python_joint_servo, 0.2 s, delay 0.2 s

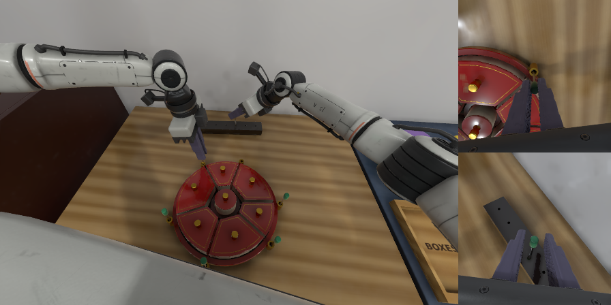R joints 74 1 -78 47 -96 47 -21, 661 127 848, 34 59 -73, 87 -49 0, 30. L joints 97 48 -104 108 94 -74 -22, 445 183 850, 2 -12 -99, 99 16 0, 11. Torso joints 310. Base. Head 14 52. Camera 143 19 1273, 60 15 -78, 25 -97 0
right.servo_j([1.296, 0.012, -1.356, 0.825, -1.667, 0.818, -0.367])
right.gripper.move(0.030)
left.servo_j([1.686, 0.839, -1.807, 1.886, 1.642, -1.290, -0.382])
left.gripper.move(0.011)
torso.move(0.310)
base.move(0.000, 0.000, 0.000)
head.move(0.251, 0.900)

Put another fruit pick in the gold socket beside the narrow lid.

right.servo_j([1.294, 0.013, -1.362, 0.829, -1.677, 0.811, -0.350])
right.gripper.move(0.001)
left.servo_j([1.681, 0.839, -1.808, 1.886, 1.636, -1.285, -0.382])
left.gripper.move(0.027)
